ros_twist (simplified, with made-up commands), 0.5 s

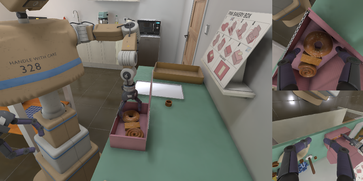R 358 -208 190, 13 50 -85, -32 84 44, 33, tips 0 -26 146, 0 24 146. L 420 218 51, 7 -2 -100, 38 93 0, 102, tips 0 60 146, 0 -59 147. Base. Camera 789 -284 573, -48 71 -52, 82 57 2

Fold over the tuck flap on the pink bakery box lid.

right_twist: {linear: {x: 0.000, y: -0.001, z: 0.000}, angular: {x: 0.00, y: 0.00, z: 0.00}}
right_gripper: {position: 0.033}
right_thumb: {thumb_x: 0.000, thumb_y: 0.000, thumb_z: 0.000}
right_index: {index_x: 0.000, index_y: 0.000, index_z: 0.000}
left_twist: {linear: {x: -0.068, y: -0.017, z: 0.184}, angular: {x: -0.41, y: -0.03, z: 0.07}}
left_gripper: {position: 0.102}
left_thumb: {thumb_x: 0.000, thumb_y: 0.000, thumb_z: 0.000}
left_index: {index_x: 0.000, index_y: 0.000, index_z: 0.000}
cmd_vel: {linear: {x: 0.000, y: 0.000}, angular: {z: 0.000}}
